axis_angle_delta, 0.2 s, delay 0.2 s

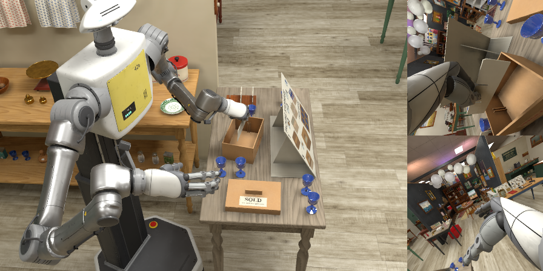R 530 -292 1411, 22 88 -43, 98 -17 14, 104, tips 9 -10 133, 25 112 135, 7 113 135, -11 113 131. L 351 438 970, -1 63 -78, -99 -9 -7, 0, tips 18 -45 133, 18 -56 135, 7 -49 68, -11 -47 60. Base. Camera 948 -977 2238, -37 65 -66, 89 45 -6

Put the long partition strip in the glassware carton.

right position: 0.1 0.0 0.0; rotation: 0.74 0.68 0.02 0.1
left position: -0.1 0.2 -0.7; rotation: 0.06 -0.96 -0.29 1.8; thumb: 0.5 -3.7 -2.1; index: 0.8 3.7 -2.5; middle: 0.0 0.1 0.0; ring: 0.0 0.0 0.0
base: 0.0 0.0 0.0
